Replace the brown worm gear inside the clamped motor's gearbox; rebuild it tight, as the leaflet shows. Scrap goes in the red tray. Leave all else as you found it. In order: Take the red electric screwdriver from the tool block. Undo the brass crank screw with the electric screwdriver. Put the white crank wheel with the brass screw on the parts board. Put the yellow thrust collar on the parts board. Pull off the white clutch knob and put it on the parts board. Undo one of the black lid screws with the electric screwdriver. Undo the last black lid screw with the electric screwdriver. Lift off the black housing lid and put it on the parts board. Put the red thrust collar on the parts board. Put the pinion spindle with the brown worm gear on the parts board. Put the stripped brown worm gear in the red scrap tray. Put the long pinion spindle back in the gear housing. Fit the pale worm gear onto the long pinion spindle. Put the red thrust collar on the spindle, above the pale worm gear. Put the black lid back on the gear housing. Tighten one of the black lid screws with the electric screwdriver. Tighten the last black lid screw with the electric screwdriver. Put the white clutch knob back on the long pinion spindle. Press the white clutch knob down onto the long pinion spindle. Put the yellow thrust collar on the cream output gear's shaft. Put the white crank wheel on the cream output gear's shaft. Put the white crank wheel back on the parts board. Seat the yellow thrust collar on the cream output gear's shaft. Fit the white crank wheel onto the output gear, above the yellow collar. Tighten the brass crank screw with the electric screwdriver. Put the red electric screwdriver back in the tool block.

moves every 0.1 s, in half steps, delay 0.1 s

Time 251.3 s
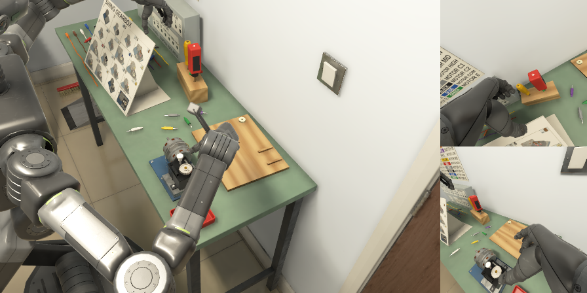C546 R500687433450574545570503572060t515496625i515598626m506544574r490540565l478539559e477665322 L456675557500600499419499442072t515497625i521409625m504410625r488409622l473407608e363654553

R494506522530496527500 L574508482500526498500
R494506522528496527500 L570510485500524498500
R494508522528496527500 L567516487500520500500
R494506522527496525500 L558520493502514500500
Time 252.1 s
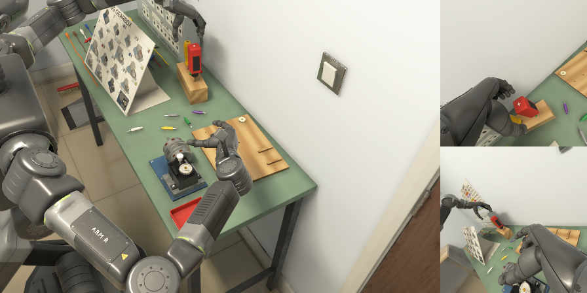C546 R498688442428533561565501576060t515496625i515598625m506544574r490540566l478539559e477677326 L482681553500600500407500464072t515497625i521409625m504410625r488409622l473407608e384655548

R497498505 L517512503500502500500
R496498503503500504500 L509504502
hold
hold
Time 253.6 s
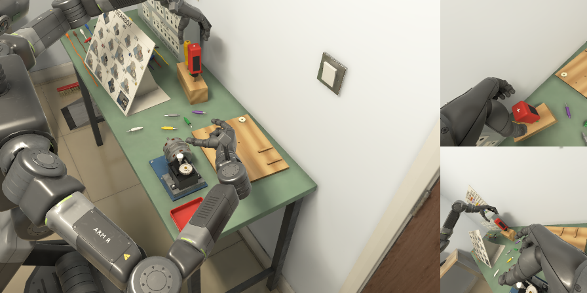C546 R497688443426525562564500577060t515496625i515598625m506544574r490540566l478539559e478679327 L486683554500600500406500466072t515497625i521409625m504410625r488409622l473407608e387656547

L499522504
L500542508500498500500e490514502
L498558511
L498568509
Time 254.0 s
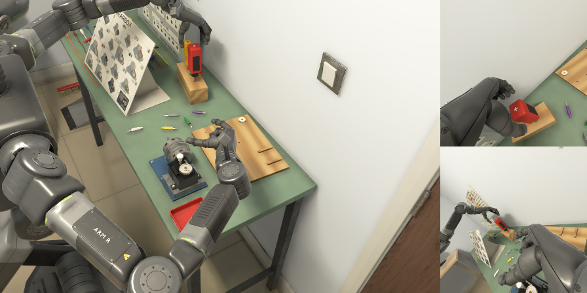C546 R497688443426525562564500577060t515496625i515598625m506544574r490540566l478539559e478679327 L486689555500600500406500465072t515497625i521409625m504410625r488409622l473407608e387658548

L499576506500500498500
L498570502
L498558500
L498540498
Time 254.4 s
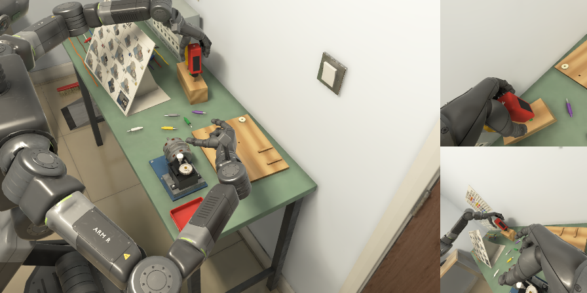C546 R497688443426525562564501577060t515496625i515598625m506544574r490540566l478539559e478679327 L486703556500600500406500465072t515497625i521409625m504410625r488409622l473407608e385664548

L498526498
L498514498
L498504500
hold
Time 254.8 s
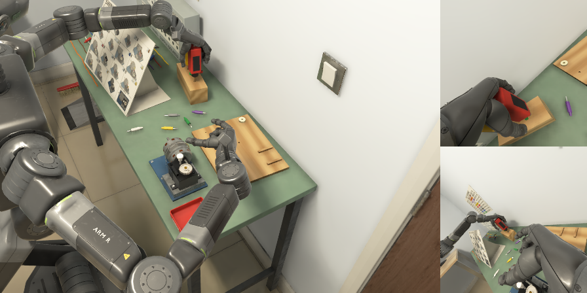C546 R497688443426525562564500577060t515496625i515598625m506544574r490540566l478539559e478679327 L486708556501600500406500465072t515497625i521409625m504410625r488409622l473407608e384667548

hold
Li500501500m500501500
Lt500496500i500506500m500505500r500505500l500504501
hold
Lt500496500i500506500m500505500r500505500l500504501
Lt500496500i500506500m500505500r500505500l500506500
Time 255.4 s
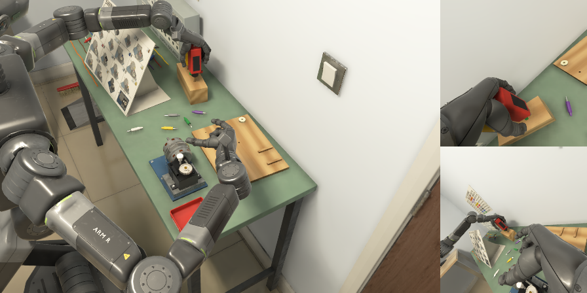C546 R497688443426525562564500577060t515496625i515598625m506544574r490540566l478539559e478679327 L486708556501600500406500465064t515494625i521415625m504414625r488413622l473411609e384667548

Lt500496500i500505500m500505500r500505500l500506500
Lt500496500i500505500m500505500r500505500l500505500
Lt500496500i500505500m500505500r500505500l500505500
Lt500496500i500505500m500505500r500505500l500505500
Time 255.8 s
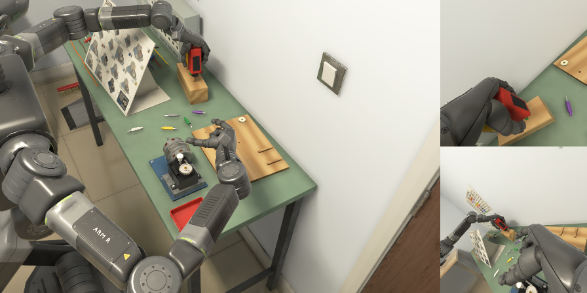C546 R497688443426525562564500577060t515496625i515598625m506544574r490540566l478539559e478679327 L486708556501600500406500465054t515489625i521421625m504420625r488419622l473417609e384667548

Lt500496500i500505500m500505500r500505500l500505500
Lt500496500i500505500m500505500r500505500l500505500
Lt500496500i500505500m500505500r500505500l500505500
Lt500495500i500505500m500505500r500505500l500505500
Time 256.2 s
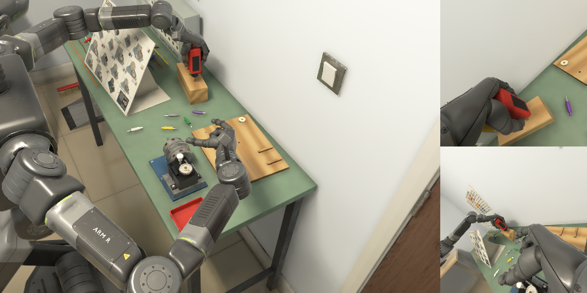C546 R497688443426525562564500577060t515496625i515598625m506544574r490540566l478539559e478679327 L486708556501600500406500465044t515485625i521427625m504426625r488425622l473424609e384667548

Lt500495500i500499500m500505500r500505500l500505500
Lt500499500i500501500m500501500r500506500l500505500
Lt501483497i500509498m500504498
Lt502469491i500517496m500508497r500504499
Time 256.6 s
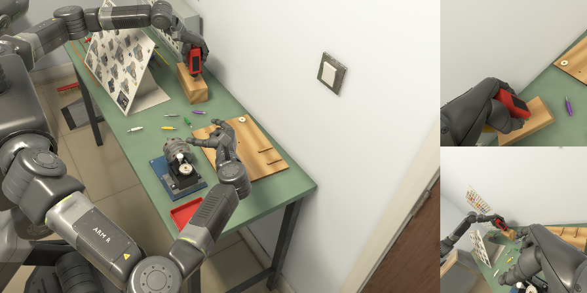C546 R497688443426525562564500577060t515496625i515598625m506544574r490540566l478539559e478679327 L486708556501600500406501465040t515483625i521427625m504428626r488431622l473430609e384667548

Lt503466489i499517495m500510496r500505499
Lt502468490i499517495
Lt502466489i499520494m500512496l500502500
Lr501505499
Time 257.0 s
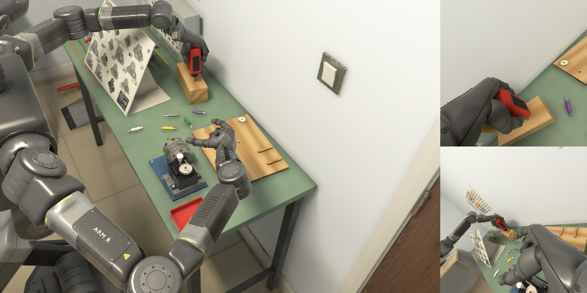C546 R497688443426525562564500577060t515496625i515598625m506544574r490540566l478539559e478679327 L486708556501600500406501465036t516479624i520428625m504429625r487432622l473431609e384667548

Lt502465488i500521494r501506498
hold
Lt502464487i500522494m501512496
L498494500t502462486m501513496
L498486500i499523493
L498472500t501462486
L498450498
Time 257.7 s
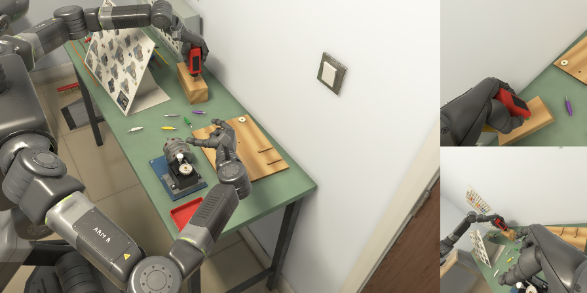C546 R497688443426525562564501577060t515496625i515598625m506544574r490540566l478539559e478679327 L486707556500600500406500465036t516480624i521429625m504429625r487432621l473433609e384667548

L498430498e504468501
L498408498e510456500
L498394498e514452497
L495386493e511452496
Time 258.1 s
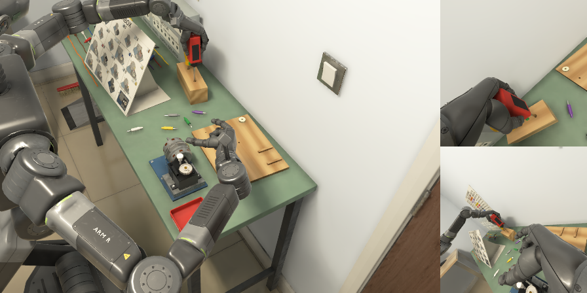C546 R497688443426525562564500577060t515496625i515598625m506544574r490540566l478539559e478679327 L486694556501600500406501465036t516480624i521429625m504429625r487432621l473433609e385662548

L490384488e513448495
L482384479e507448495
L476388472e507450495
L468396457500498500500e499454496
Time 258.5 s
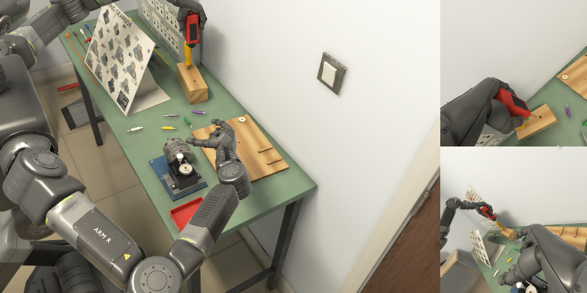C546 R497688443426525562564501577060t515496625i515598625m506544574r490540566l478539559e478679327 L484672553500600500406500465036t516480624i521429625m504429625r487432621l473433609e387652547

L457422445500496502500e488464500
L447448426500494500500
L439478414500494500500t500462486
L435498404498494500500
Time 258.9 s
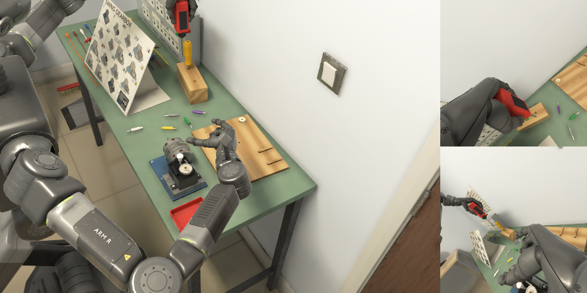C546 R497688443426526562564500577060t515496625i515598625m506544574r490540566l478539559e478679327 L476659541501600500407501462036t516480624i521429625m504429625r487432621l473433609e384645547

L435502402498492500500
L435502402500492500500
L435502402500492502500
L435502402498494502500e496482499
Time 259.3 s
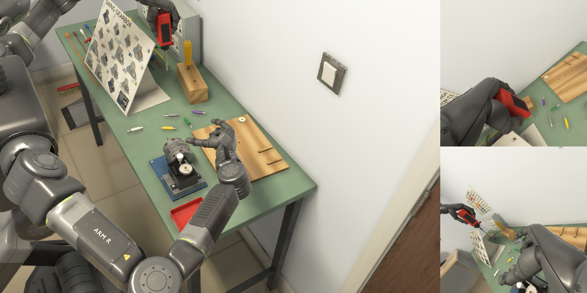C546 R497688443426525562564500577060t515496625i515598625m506544574r490540566l478539559e478679327 L463659522501600501409501458036t516480624i521429625m504429625r487432621l473433609e379645549

L439504402498492502500
L446504398500490500500
L460510394498488500500e541460478
L486516391498486500500e554436463
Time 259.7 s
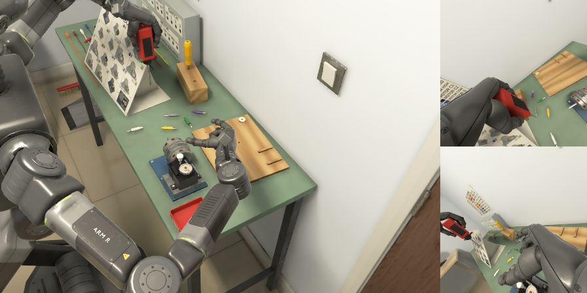C546 R497688443426525562564500577060t515496625i515598625m506544574r490540566l478539559e478679327 L452660503501600500412501452036t515480624i521429625m504429625r487432621l473433609e381641548

L513522394498484502500e571424446
L538526401500482502500e585428431
L558528410500482502500e594450425
L570530418500480500500e599474420
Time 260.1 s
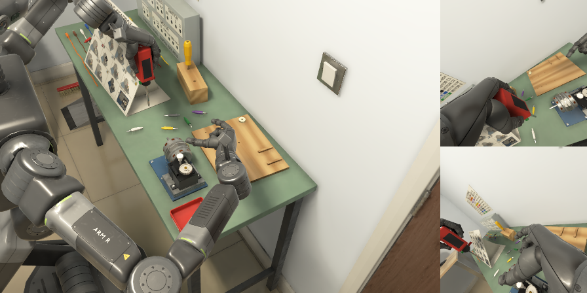C546 R497688443426525562564500577060t515496625i515598625m506544574r490540566l478539559e478679327 L456666482500600500418500442036t515480624i521429625m504429625r487432621l473433609e394628538

L575530423500480500500e596486415
L573532425500480498500e581478410
L573530425500482498500t500462485i500522493r501505499e574482405
L568526430500482498500e566494408
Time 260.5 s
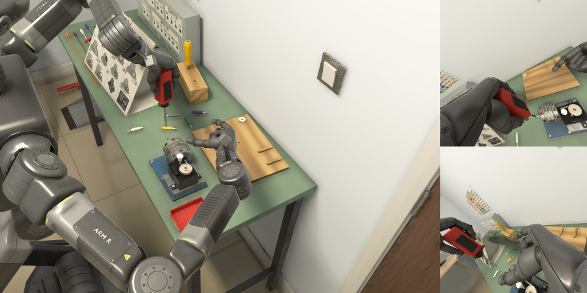C546 R498688443426525562564500577060t515496625i515598625m506544574r490540566l478539559e478679327 L471673467500600500427500432036t515480624i521429625m504429625r487432621l473433609e413623521

L563524435498484498500e559508416
L551520448500488498500
L539514460500490498500
L524508475
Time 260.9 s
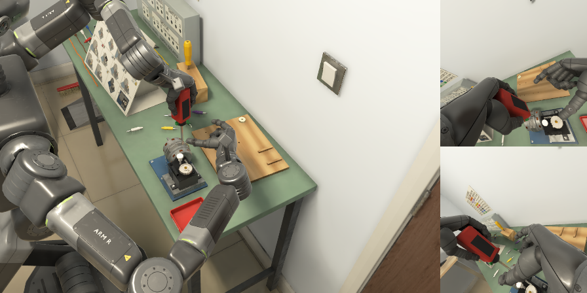C546 R498688443426525562564500577060t515496625i515598625m506544574r490540566l478539559e478679327 L484678455500600500434500425036t514480624i521429625m504429625r488431622l473433609e424623505

L514504485500496498500
hold
L500496498
hold
